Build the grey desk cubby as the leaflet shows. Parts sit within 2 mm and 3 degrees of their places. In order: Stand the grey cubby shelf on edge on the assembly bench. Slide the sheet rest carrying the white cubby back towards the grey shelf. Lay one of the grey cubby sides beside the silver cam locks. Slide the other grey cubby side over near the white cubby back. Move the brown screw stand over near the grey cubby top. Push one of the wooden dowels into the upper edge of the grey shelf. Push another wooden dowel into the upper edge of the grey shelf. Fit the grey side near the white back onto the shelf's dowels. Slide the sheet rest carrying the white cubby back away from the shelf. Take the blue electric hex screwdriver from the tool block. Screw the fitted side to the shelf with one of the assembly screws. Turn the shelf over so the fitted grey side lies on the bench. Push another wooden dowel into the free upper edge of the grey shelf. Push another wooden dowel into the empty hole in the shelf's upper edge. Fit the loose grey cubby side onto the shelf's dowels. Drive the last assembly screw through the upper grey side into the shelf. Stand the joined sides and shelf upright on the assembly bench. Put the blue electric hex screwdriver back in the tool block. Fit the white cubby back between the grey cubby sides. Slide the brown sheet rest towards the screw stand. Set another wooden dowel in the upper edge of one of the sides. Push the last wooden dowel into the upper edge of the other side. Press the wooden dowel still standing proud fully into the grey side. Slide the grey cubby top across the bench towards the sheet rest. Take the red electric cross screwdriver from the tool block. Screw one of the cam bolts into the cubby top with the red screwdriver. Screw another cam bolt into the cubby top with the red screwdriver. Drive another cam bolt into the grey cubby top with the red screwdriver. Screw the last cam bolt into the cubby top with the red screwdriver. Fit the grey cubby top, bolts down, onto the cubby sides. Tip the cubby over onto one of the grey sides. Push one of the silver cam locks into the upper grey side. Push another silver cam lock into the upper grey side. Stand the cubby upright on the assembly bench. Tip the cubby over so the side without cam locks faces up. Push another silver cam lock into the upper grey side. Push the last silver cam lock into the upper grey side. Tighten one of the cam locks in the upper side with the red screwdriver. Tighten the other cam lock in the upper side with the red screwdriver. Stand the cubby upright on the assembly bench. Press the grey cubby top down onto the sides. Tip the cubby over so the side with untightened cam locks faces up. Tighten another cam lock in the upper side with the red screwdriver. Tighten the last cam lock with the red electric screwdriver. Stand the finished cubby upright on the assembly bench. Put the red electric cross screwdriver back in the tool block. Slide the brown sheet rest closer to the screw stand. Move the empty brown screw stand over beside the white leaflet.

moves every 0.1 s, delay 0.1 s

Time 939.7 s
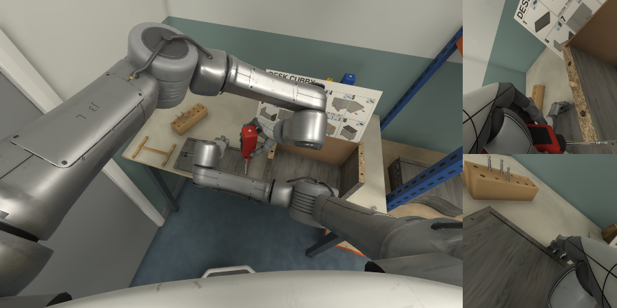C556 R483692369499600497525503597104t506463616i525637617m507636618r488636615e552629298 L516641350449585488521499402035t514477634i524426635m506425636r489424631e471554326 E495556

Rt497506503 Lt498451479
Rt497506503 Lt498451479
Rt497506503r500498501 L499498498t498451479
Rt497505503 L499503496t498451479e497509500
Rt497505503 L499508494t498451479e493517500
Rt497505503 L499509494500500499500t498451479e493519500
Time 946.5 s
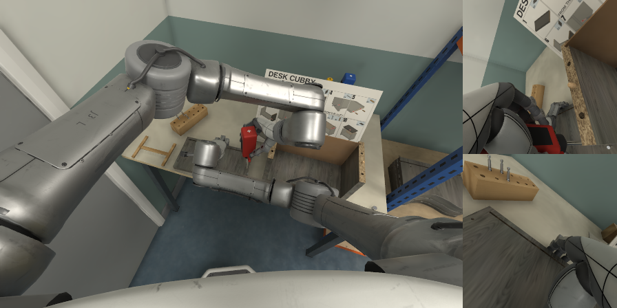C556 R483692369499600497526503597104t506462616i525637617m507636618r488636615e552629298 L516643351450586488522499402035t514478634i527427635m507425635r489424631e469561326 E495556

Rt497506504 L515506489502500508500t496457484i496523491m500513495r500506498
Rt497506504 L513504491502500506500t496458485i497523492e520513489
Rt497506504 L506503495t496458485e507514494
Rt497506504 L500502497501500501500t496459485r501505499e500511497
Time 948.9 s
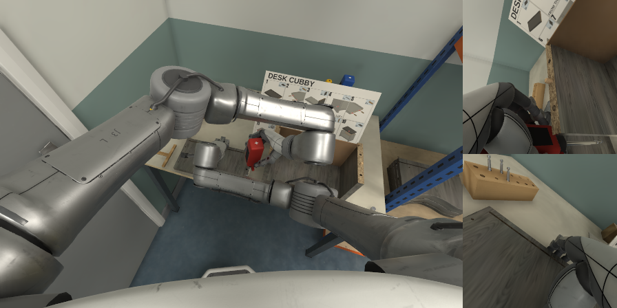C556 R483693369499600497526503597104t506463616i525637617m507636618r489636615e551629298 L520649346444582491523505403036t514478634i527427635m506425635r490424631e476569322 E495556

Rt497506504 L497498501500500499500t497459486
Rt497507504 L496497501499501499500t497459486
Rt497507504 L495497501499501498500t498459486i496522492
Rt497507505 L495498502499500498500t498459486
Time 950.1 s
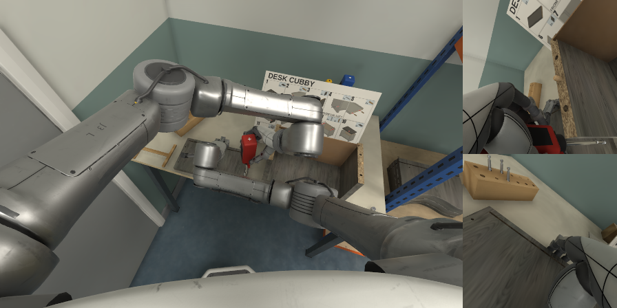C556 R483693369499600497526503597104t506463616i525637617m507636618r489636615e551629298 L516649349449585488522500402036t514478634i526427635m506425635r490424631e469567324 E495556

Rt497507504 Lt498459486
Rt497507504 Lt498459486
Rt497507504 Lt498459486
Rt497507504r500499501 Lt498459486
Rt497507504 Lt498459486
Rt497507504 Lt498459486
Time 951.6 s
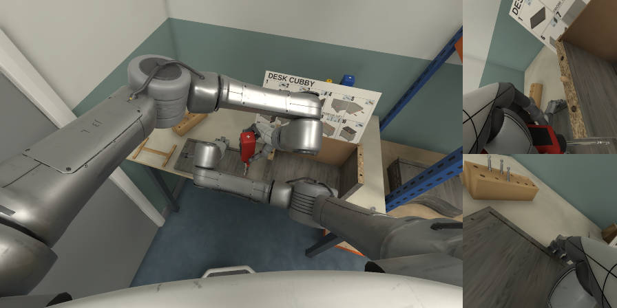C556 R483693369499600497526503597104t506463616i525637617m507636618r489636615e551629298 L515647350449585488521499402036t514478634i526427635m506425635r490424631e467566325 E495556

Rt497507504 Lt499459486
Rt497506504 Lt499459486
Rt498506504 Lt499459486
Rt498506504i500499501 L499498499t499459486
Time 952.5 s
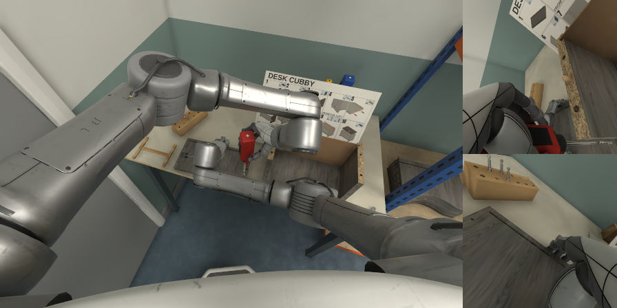C556 R483693369499600498526503597104t506462616i526637618m507636618r489636615e551629298 L514646350448585488521499402036t514478634i526427635m506425635r490424631e468565325 E495556

Rt498507505 L500500499t499459486
Rt498507505 L499500499t499459486
Rt498507505 L499500499t499459486
Rt498507505 L499501499t499459486
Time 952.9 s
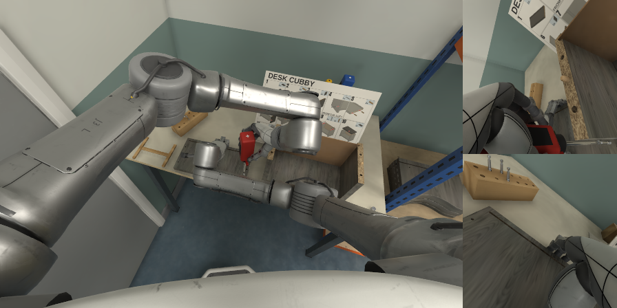C556 R483693369499600498526503597104t506462616i526637618m507636618r489636615e551629298 L514647350448585488521499402036t514478634i526427635m506425635r490424631e468565325 E495556

Rt498507505 Lt500459486
Rt498507505 L500500499t500459486
Rt498507505 Lt500459486m501512496
Rt498507505 L499500499t500459486
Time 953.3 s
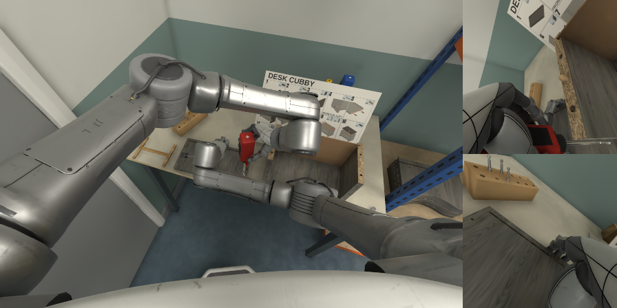C556 R483693369499600498526503597104t506462616i526637618m507636618r489636615e551629298 L514648350448585488521499402036t514478634i526427635m506425635r490424631e468565325 E495556

Rt498507504i499499500 Lt500459486
Rt498507504 Lt500459486
Rt499507505 Lt500459486
Rt498507505 Lt500459486
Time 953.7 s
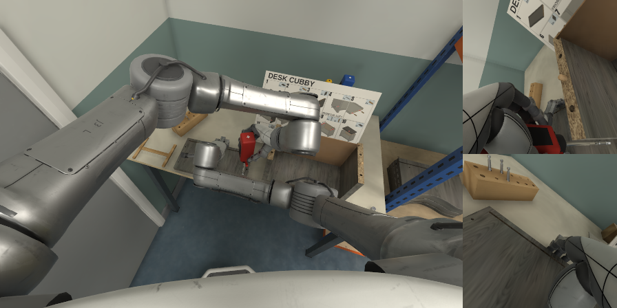C556 R483693369499600498526503597104t506462616i525637617m507636618r489636615e551629298 L514648350448585488521499402036t514478634i526427635m508425635r490425631e468566325 E495556

Rt498507505 Lt500459486
Rt498507505 L500498499t500459486
Rt498507505 L500497499t500459486
Rt499507505 L498495499500500499500t500459486
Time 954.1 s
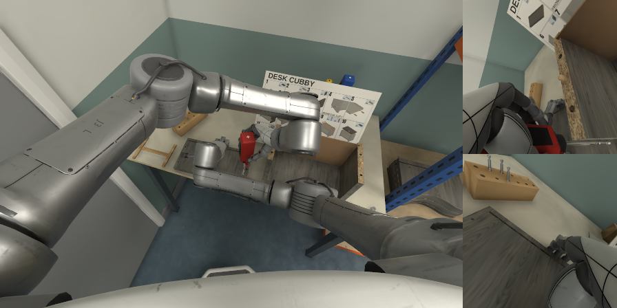C556 R483693369499600497525503597104t506462616i525637617m507636618r489636615e551629298 L515648350448585488521499402036t514478634i526427635m508425635r490425631e468566325 E495556

Rt499507505 L493494500500500496500t500459486
Rt499508505 L488494500499500493500t501459486
Rt499507505 L484496500498500491500t501459486
Rt499508505 L482497501498501490500t501459486
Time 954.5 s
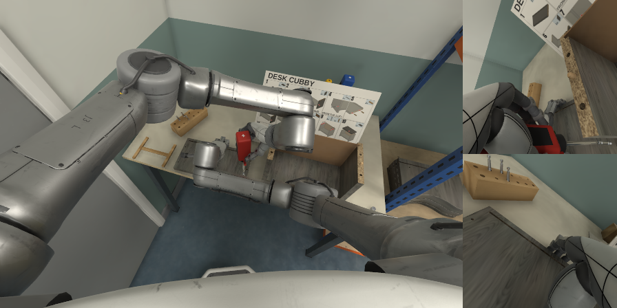C556 R483693369499600497526503597104t506462616i525637617m507636618r489636615e551629298 L512647350454588488521497402036t514478634i526427635m508425635r490424631e463564327 E495556

Rt499507505 L483498501498501490500t501459486
Rt499507505 L486498501499500492500t501459486
Rt498507505 L492499500499500495500t501459486
Rt498508505 Lt501459486
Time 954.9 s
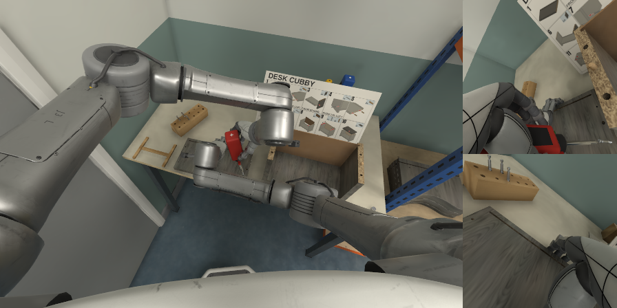C556 R483693369499600497525503597104t506462616i525637617m507636618r488636615e552629298 L506647351465593486519493402036t514478634i526427635m508425635r490424631e450563329 E495556

Rt498507505 L500499499t501459486m499512496
Rt498507505 Lt501459486
Rt498507505 Lt501459486
Rt498508505 Lt501459486
Rt498508505i500499501 L502498500500500502500t503452482i496526490m500514495r500506498
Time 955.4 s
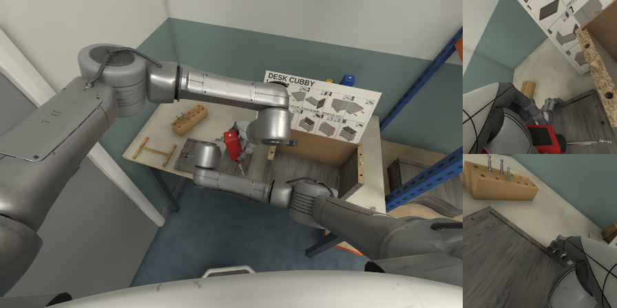C556 R483693369499600497526503597104t506462616i525637617m507636618r488636615e551629298 L506647351466593486519492402036t514478634i526427635m507425635r490424631e448563329 E495556

Rt498508505 L507498503498501506500t504450479i496528489m499515494r500507498
Rt498507505 L511498505497502509500t504450479
Rt498507505 L509499504t504450479
Rt498507505 Lt504450479m500515494
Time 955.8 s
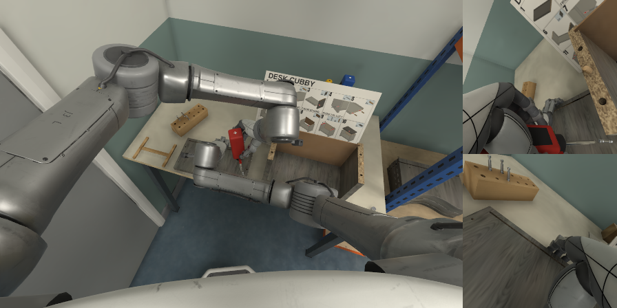C556 R483693369499600497526503597104t506463616i525637617m507636618r488636615e552629298 L509647353458589484518491402036t514478634i524427635m506425635r490425631e454563329 E495556

Rt498508505 L499500500t504450479
Rt499508505 Lt504450479
Rt499508505 Lt504450479
Rt498507505 Lt504450479
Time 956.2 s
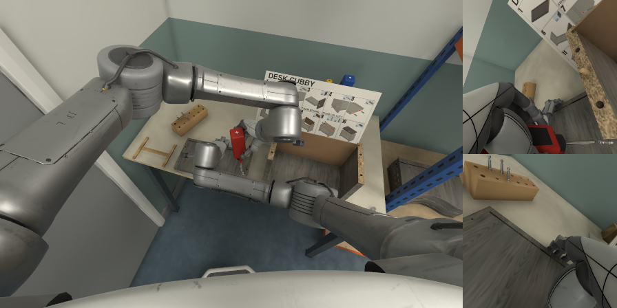C556 R483693369499600497526503597104t506463616i525637617m507636618r488636615e551629298 L509647353458589484518491402036t514478634i524427635m506426635r490425631e456563328 E495556

Rt498507505 Lt504450479
Rt498507505 Lt504450479
Rt499507505 Lt504450479
Rt499508505 Lt504450479
Rt499508505 Lt504450479
Rt499507505 L499498499498500499500t504450479
Rt498507505 L499499499498500498500t504450479
Rt498507505 Lt504450479
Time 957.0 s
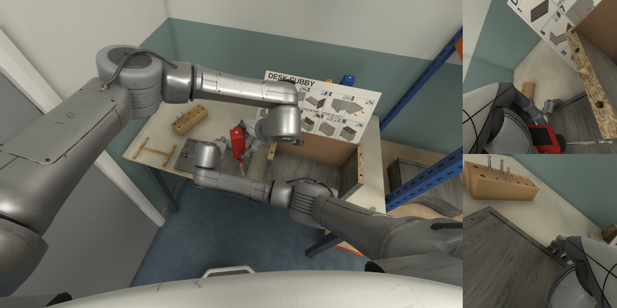C556 R483693369499600497526503597104t506463616i525637617m507636618r488636615e551629298 L509647353459589483518489402036t514478634i524427635m506426635r490425631e455563328 E495556

Rt499507505 L500499499t504450479
Rt499508505 Lt504450479
Rt499508505 L500499499t504450479
Rt499507505 Lt504450479r499506499
Rt499507505 L500500499t504450479
Rt499507505 L500500499t504450479
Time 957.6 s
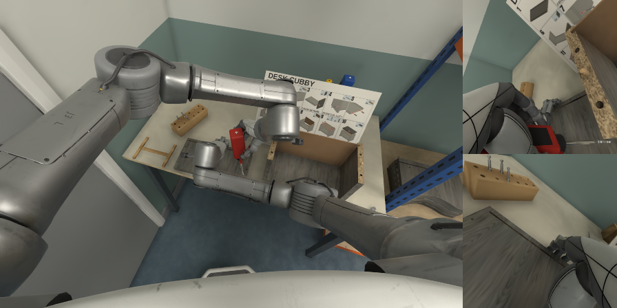C556 R483693369499600497526503597104t506463616i525637617m507636618r488636615e551629298 L509648353460590482518489402036t514478634i524427635m506426635r489425631e454563328 E495556

Rt499507505 L500500499t504450479
Rt499507505 L500500499t504450479r501507498
Rt499507505 Lt504450479
Rt499507505 Lt504449478
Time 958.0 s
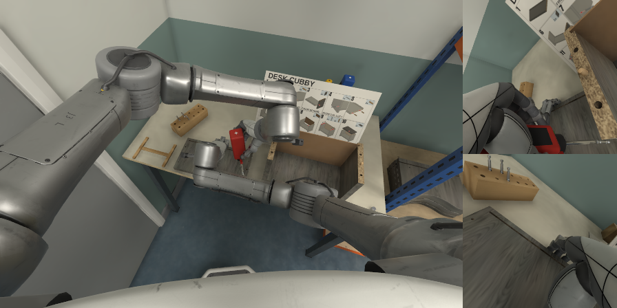C556 R483693369499600497526503597104t506463616i525637618m507636618r488636615e551629298 L509648353460590482518489402036t514478634i524427635m506426635r489425631e455564328 E495556

Rt499507505 L500499498t504449478
Rt499507505 Lt504449478
Rt499507505 Lt503449479r500506499
Rt499507505 L499499499t503449479
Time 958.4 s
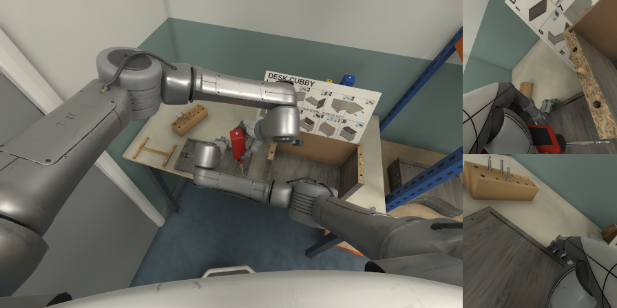C556 R483693369499600497526503597104t506463616i525637618m507636618r488636615e551629298 L509648353460590482518489402036t514478634i524427635m506426635r489425631e455564328 E495556

Rt499507505 Lt503449478
Rt499507505 Lt503450478r500507498
Rt499507505 Lt503450478
Rt499507505 L500499499499500500500t503450478
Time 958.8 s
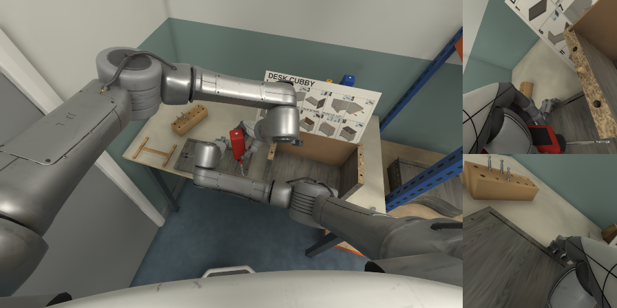C556 R483693369499600497526503597104t506463616i525637618m507636618r488636615e551629298 L509649353460590482518489402036t514478634i524427635m506426635r489425631e455564328 E495556

Rt499507505 L500500500t503450479
Rt499507505 L501500500t503450479
Rt499507505 L502499498500499501500t503450479
Rt499507505 L504499497501499501500t503450478r500506499
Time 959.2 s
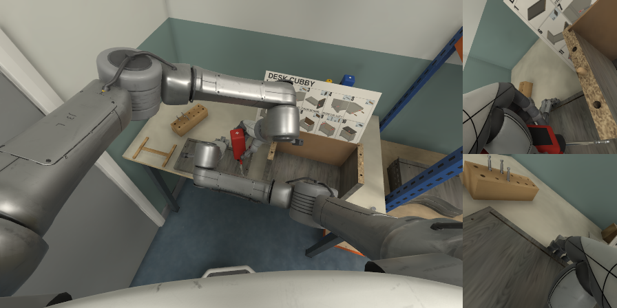C556 R483693369499600497526503597104t506463616i525637618m507636618r488636615e552629298 L509649353459590482518488402035t514478634i524427635m506426635r489425631e455564328 E495556

Rt499507505 L505499496502499502500t503450478
Rt499507505 L506499495502499503500t503450478
Rt499507505 L506499495502499504500t503450478
Rt499507505 L507499495502499504500t503450479
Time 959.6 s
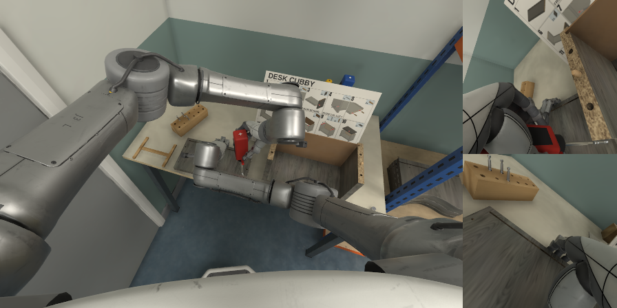C556 R483693369499600497526503597104t506463616i525637617m507636618r488636615e552629298 L511649352457588483520490402035t514478634i524426635m506426635r489425631e459564328 E495556

Rt499507505 L507499495502499503500t503450479
Rt499507505 L507499494502500503500t503450478m500515495
Rt499507505 L506499495502500503500t503450478
Rt499507505 L505500496502499502500t503450478
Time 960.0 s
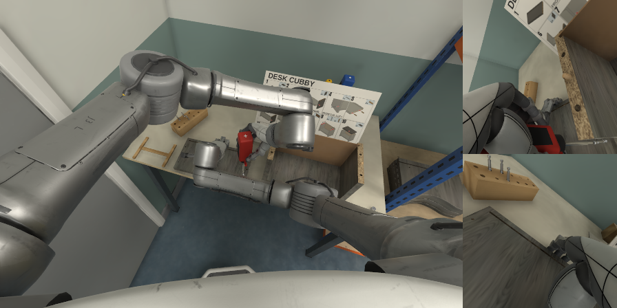C556 R483693369499600497526503597104t506463616i525637618m507636618r488636615e551629298 L514648351452586485521494402035t514478634i524426635m506426635r489425631e465565326 E495556

Rt499507505 L503500498501499501500t503450479
Rt499507505 L501500498501500501500t503450479
Rt499507505 L500500498t503450479
Rt499507505 Lt503450478
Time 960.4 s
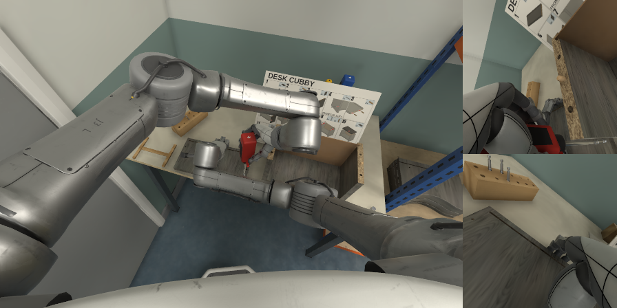C556 R483693369499600497526503597104t506463616i525637618m507636618r488636615e551629298 L515648350450585486522497403035t514478634i524426635m506426635r489425631e469565325 E495556

Rt499507505 Lt503450478
Rt499507505 Lt502450478
Rt499507505 Lt502450479
Rt499507505 Lt502450479
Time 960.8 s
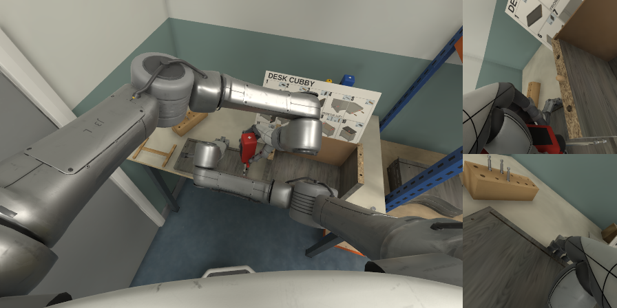C556 R483693369499600497526503597104t506463616i525637618m507636618r488636615e551629298 L515648350449585486522497402035t514478634i524426635m506425635r489425631e469565325 E495556

Rt499507505 Lt502450478
Rt499507505 Lt502450478
Rt499507505 L500501500t502450478
Rt499507505 Lt502450478
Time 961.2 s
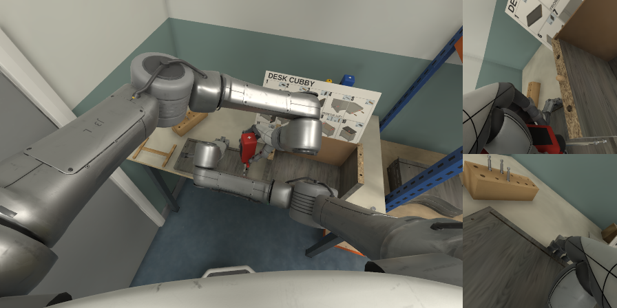C556 R483693369499600497526503597104t506463616i525637618m507636618r488636615e551629298 L515648350449585486522497402035t514478634i524426635m506426635r489425631e469565325 E495556

Rt499507505 Lt502450478
Rt499507505 L500501499t502450479
Rt499507505 Lt502450479
Rt499507505 Lt502450478
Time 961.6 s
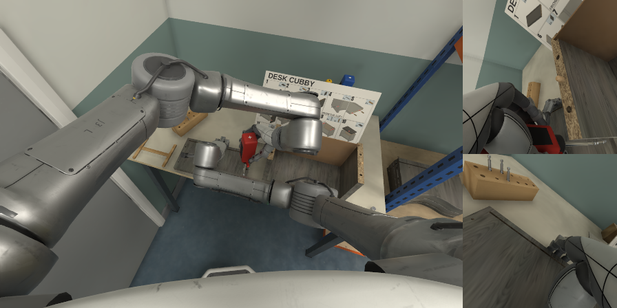C556 R483693369499600497526503597104t506463616i525637617m507636618r488636615e551629298 L515648350449585486522497402035t514478634i524426635m506426635r489425631e469565325 E495556

Rt499507505 Lt502450478
Rt499507505 Lt502450478
Rt499507505 Lt502450479
Rt499507505 Lt502450478
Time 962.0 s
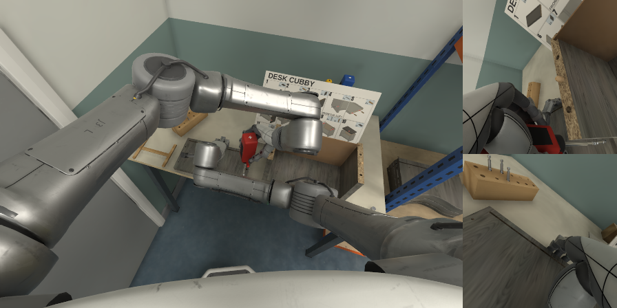C556 R483693369499600497526503597104t506463616i525637618m507636618r488636615e551629298 L516648350449585486522497402035t514478634i524426635m506426635r489425631e469565325 E495556

Rt499507505 Lt502450478
Rt499507505 Lt502450478
Rt499507505 Lt502450478
Rt499507505 Lt501450478
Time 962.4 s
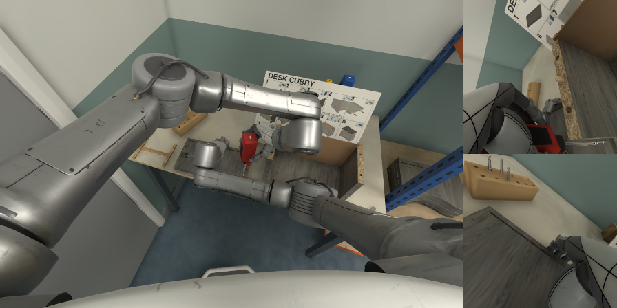C556 R483693369499600497526503597104t506463616i525637618m507636618r488636615e551629298 L516648350449585486522497402035t514478634i524426635m506426635r489425631e469565325 E495556

Rt499507505 Lt501450478
Rt499507505 Lt501450478
Rt499507505 Lt501450478
Rt499507505 Lt501450478
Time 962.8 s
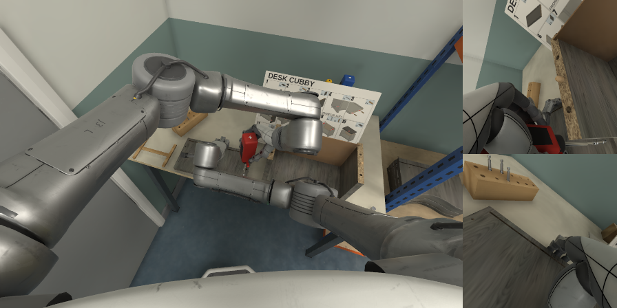C556 R483693369499600497526503597104t506463616i525637618m507636618r488636615e551629298 L516648350449585486522497402035t514478634i524426635m506426635r489425631e469565325 E495556

Rt499507505 Lt501450478
Rt499507505 Lt501450478
Rt499507505 Lt501450478i498528489
Rt499507505 Lt501450478
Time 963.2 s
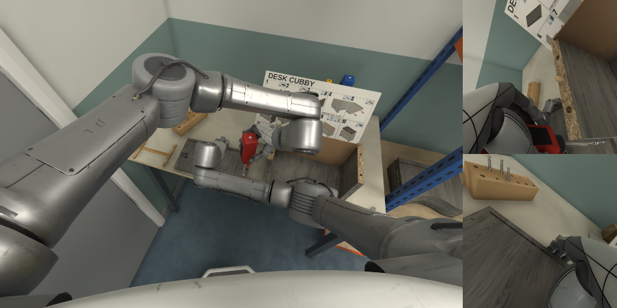C556 R483693369499600497526503597104t506463616i525637617m507636618r488636615e551629298 L516648350449585486522497402035t514478634i524426635m506426635r489425631e469565325 E495556

Rt499507505 Lt501450478
Rt499507505 Lt501450478
Rt499507505 Lt501450478
Rt499507505 Lt501450478
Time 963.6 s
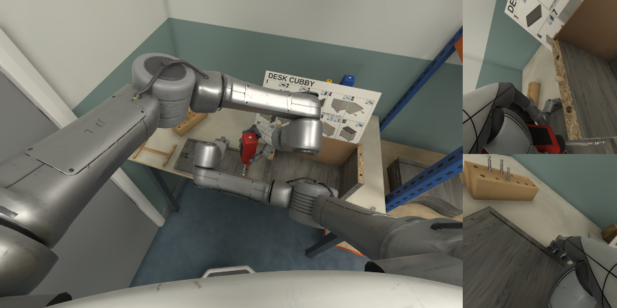C556 R483693369499600497526503597104t506463616i525637618m507636618r488636615e551629298 L516648350449585486522497402035t514478634i524426635m506426635r489425631e469565325 E495556

Rt499507505 Lt501450478
Rt499507505 Lt501450478
Rt499507505 Lt501450478
Rt499507505 Lt501450478
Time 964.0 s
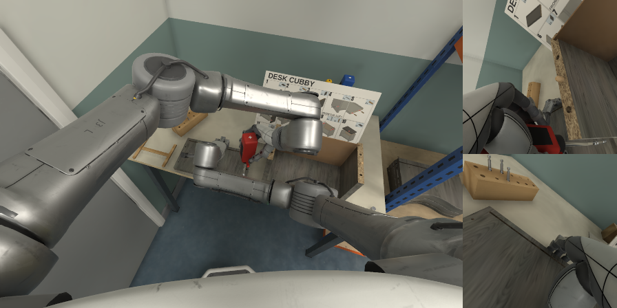C556 R483693369499600497526503597104t506463616i525637618m507636618r488636615e551629298 L516648350449585486522497402035t514478634i524426635m506426635r489425631e469565325 E495556

Rt499507505 Lt501450478
Rt499507505 Lt501450478
Rt499507505 Lt501450478
Rt499507505 Lt501450478
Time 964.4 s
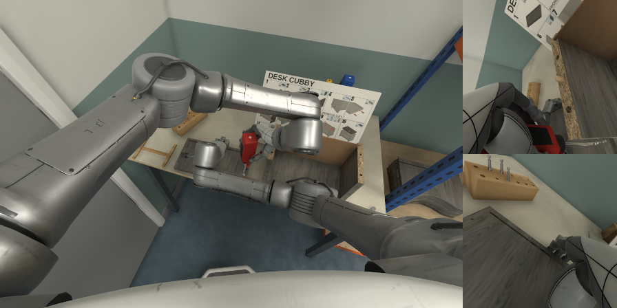C556 R483693369499600497526503597104t506463616i525637618m507636618r488636615e551629298 L516648350449585486522497402035t514478634i524426635m506426635r489425631e469565325 E495556

Rt499507505 Lt500450478
Rt499507505 Lt500450478
Rt499507505 Lt500450478
Rt499507505 Lt500450478
